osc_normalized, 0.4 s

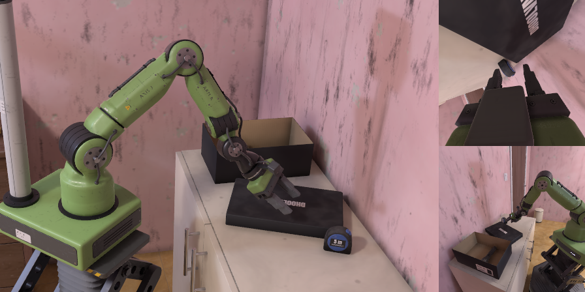R 347 -414 880, 33 -66 -67, 91 5 40, 48. Camera -986 -923 1799, 77 42 -48, 51 -86 5

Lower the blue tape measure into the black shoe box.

[-0.041, -0.365, 0.008, -0.021, 0.378, 0.258, -0.02]
